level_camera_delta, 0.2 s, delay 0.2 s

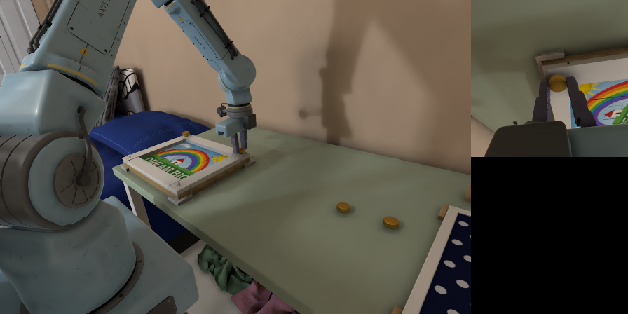R -7 286 685, 0 100 0, -67 0 -74, 23. Base. Camera 341, -4 42 91, 100 10 0

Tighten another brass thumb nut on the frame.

R504500491500603500495 B500500500
